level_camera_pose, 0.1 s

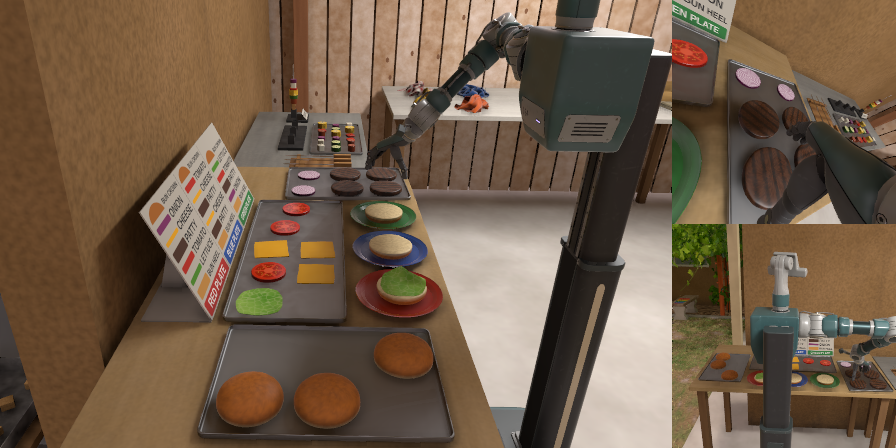R 168 567 1560, -1 100 2, -81 -1 58, 96, tips 15 -20 119, 21 113 120, 4 114 121, -12 114 117, -28 111 97. Base. Camera 639, 1 43 90, 100 -2 0
R542642640499600502419499558096t500500500i500500500m500500500r500500500l500500500 B500500500

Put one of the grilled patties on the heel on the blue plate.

R542645641t501500500
